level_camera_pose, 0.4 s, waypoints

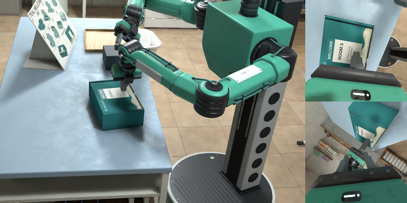R -61 786 1605, -16 44 -88, 68 70 23, 50. L -46 896 1501, -11 94 33, 94 -1 33, 0. Camera 993, 4 54 84, 100 -8 0
R485697651484544412568570523050 L488724625489594533594499533000

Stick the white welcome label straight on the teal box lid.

R485696651484544412568570523050 L498704624490594533595499532040
